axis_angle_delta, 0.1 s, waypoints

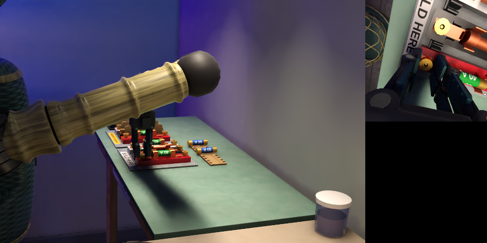R 598 185 58, 0 -1 -100, 100 -5 0, 26. Base. Camera -19 -1398 621, 42 87 -26, 90 -43 3

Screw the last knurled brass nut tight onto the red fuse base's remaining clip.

position: -0.1 0.1 0.1; rotation: 0.01 0.00 1.00 14.8
base: 0.0 0.0 0.0
